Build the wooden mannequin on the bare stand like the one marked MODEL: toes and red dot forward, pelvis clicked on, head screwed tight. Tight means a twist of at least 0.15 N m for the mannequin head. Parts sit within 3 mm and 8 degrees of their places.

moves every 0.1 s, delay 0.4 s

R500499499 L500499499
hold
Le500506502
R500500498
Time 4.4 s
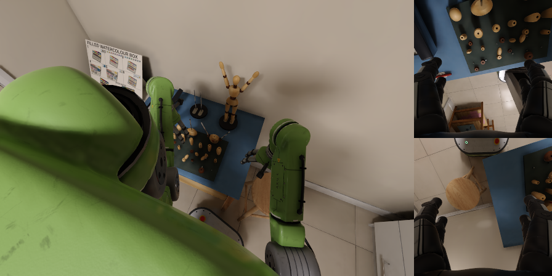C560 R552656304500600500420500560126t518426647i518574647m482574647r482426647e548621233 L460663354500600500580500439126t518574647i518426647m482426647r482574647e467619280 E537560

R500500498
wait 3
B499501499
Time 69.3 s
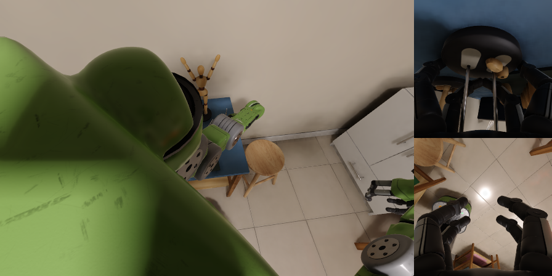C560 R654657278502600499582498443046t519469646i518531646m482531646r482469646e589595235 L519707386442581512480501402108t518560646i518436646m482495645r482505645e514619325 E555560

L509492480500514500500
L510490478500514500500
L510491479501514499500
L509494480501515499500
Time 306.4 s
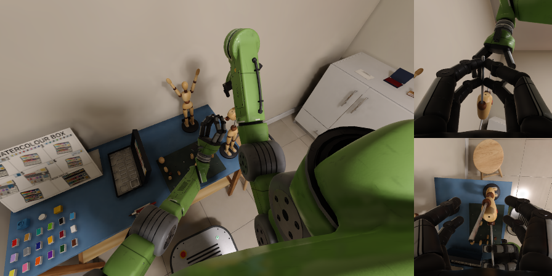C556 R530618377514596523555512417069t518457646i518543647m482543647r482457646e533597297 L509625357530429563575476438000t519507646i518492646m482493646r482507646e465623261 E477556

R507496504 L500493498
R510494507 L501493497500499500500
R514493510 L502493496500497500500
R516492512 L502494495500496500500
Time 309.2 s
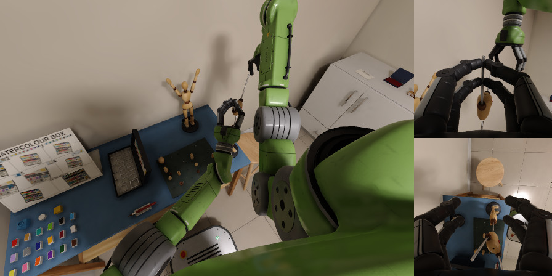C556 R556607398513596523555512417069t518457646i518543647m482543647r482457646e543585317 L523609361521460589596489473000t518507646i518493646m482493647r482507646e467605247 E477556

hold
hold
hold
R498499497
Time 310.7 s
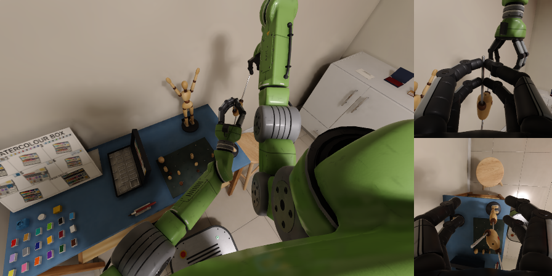C556 R555606397514596523555512417069t518457646i518543647m482543647r482457646e543584316 L524610362522464591596491473000t518507646i518493646m482493647r482507646e467605247 E477556

hold
hold
hold
L499501497
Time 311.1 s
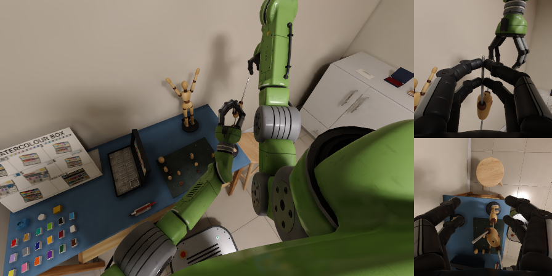C556 R555606397513596523555512417069t518457646i518543647m482543647r482457646e543584316 L524612362522465591596490473000t518507646i518493646m482493647r482507646e467606247 E477556

L499503497
Re500499501 L500504498e500507500
L500504499
L500505498
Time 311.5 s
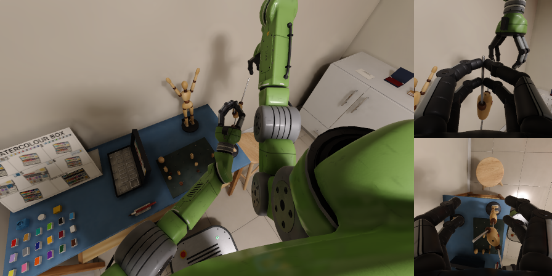C556 R555606397513596523555512417069t518457646i518543647m482543647r482457646e543584316 L524613362522464591596490473000t518507646i518493646m482493647r482507646e467606248 E477556

L499504498
L499506498
L499505498t501479488r500470482
L499504498
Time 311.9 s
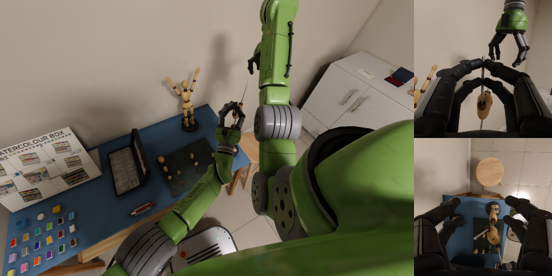C556 R555605397513596523555512417069t518457646i518543647m482543647r482457646e543583316 L524614362522465591596490473000t518507646i518493646m482493647r482507646e467608248 E477556

L499504499
L499505499
L500505498
L500505498
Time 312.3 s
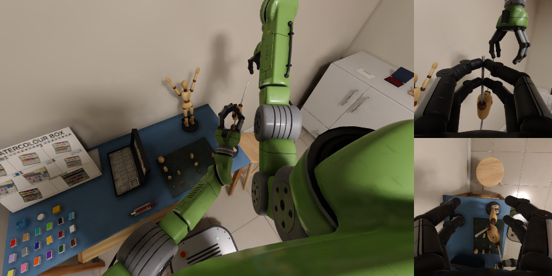C556 R555605397513596523555512417069t518457646i518543647m482543647r482457646e543583316 L524617362522464591596490473000t518507646i518493646m482493647r482507646e468609248 E477556

L500505498
L499505498
L499505498
L499504499
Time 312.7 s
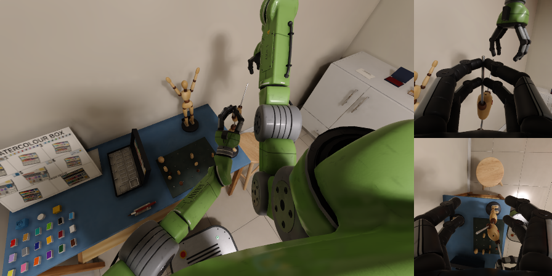C556 R555605397513596523555512417069t518457646i518543647m482543647r482457646e543583316 L524619362522464591596490473000t519507646i518493646m482493647r482507646e468610248 E477556

L499504499
L499505498
L500506498
L500505498
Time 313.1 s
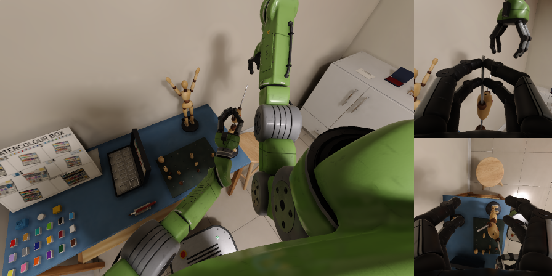C556 R555605397513596523555512417069t518457646i518543647m482543647r482457646e543583316 L524622362522464591596490473000t519507646i518493646m482493647r482507646e468611249 E477556

L499505498
L499505498
L499505499
L500505499
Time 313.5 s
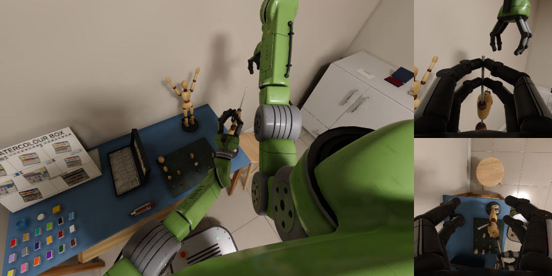C556 R555605397513596523555512417069t518457646i518543647m482543647r482457646e543583316 L524624362522464591596490473000t519507646i518493646m482493647r482507646e469612249 E477556

L499505498
L499505498
L499505498
L500504499
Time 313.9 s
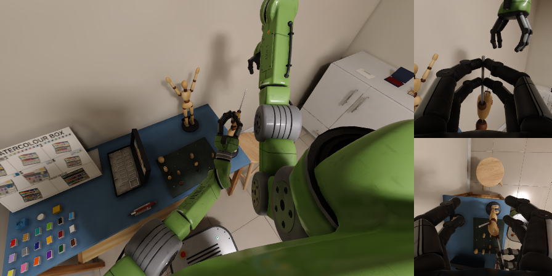C556 R555605397513596523555512417069t518457646i518543647m482543647r482457646e543583316 L524627362522464591596490473000t519507646i518493646m482493647r482507646e469613250 E477556

L500505498
L499505498
L499503498
hold
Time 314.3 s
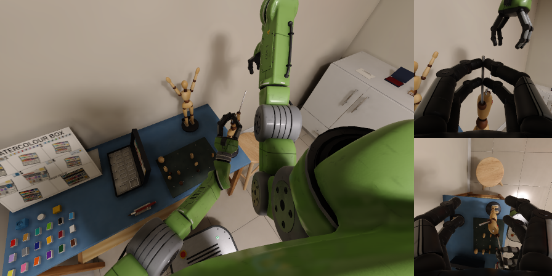C556 R555605397513596523555512417069t518457646i518543647m482543647r482457646e543583316 L524629362522464591596490473000t519507646i518493646m482493647r482507646e470614250 E477556

hold
hold
hold
hold
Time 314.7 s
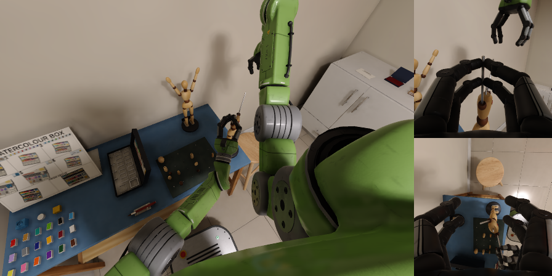C556 R555605397513596523555512417069t518457646i518543647m482543647r482457646e543583316 L524631362522464591596490473000t519507646i518493646m482493647r482507646e470615251 E477556

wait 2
Lt500486493i500521489m500522489r500479490
Lt500497498i500505498m500506498r500495498
Lt500501500i500499500m500499500r500501500
Lt500501500i500499500m500499500
Lt500501500i500498500m500498500r500501500
Lt500502499i500498499m500498499r500502499
Lt500505500i500495500m500494499r500506499
Lt500505500
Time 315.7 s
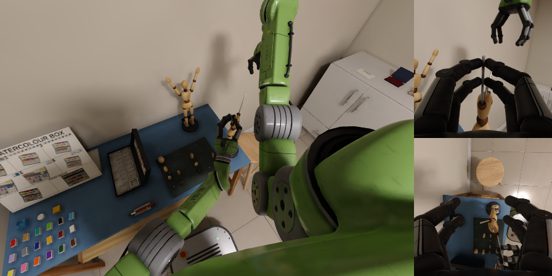C556 R555605397513596523555512417069t518457646i518543647m482543647r482457646e543583316 L524631362522464591596490473002t519509646i518491646m482491647r482509647e470615251 E477556

Lt500503501m500496500r500504500
hold
hold
hold
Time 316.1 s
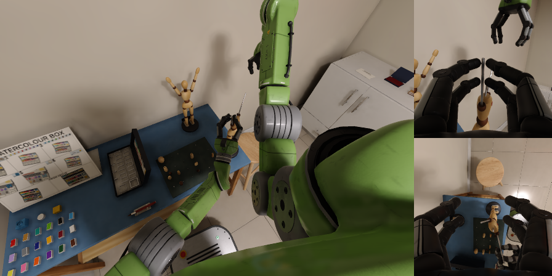C556 R555605397513596523555512417069t518457646i518543647m482543647r482457646e543583316 L524631362522464591596490473009t519512646i518488646m482487646r482512646e470615251 E477556

L498499499500501500500t500501500e498503498
L498499499499501499500
L497499499
L496499500499501498500
L496499501499501498500
L496498501499502498500
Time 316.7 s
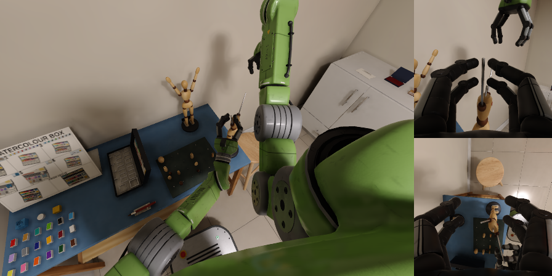C556 R555605397513596523555512417069t518457646i518543647m482543647r482457646e543583316 L524631362522465591596490473013t519515646i518485646m482485647r482515646e470615251 E477556

L496498501498502498500
L495499502498502497500
L495499502498502497500
L495499502498502498500
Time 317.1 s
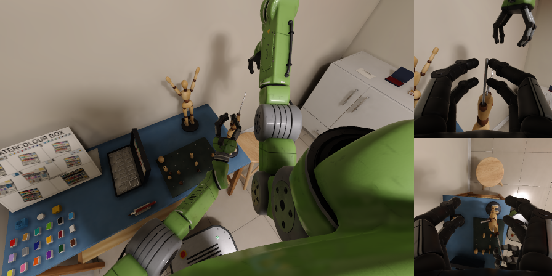C556 R555605397513596523555512417069t518457646i518543647m482543647r482457646e543583316 L523631363522466591595487472014t519515646i518485646m482485647r482515646e469616250 E477556

L495499502498502498500
L495499502498502498500
L495499503497502497500
L496499503
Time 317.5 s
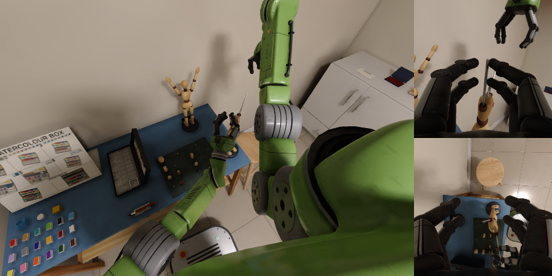C556 R555605397513596523555512417069t518457646i518543647m482543647r482457646e543583316 L521631364524468591594482469014t519515646i518485646m482485647r482515646e467615250 E477556

L496499502498501498500
L497499502498501499500
L497499502498502499500
L498498501498501499500
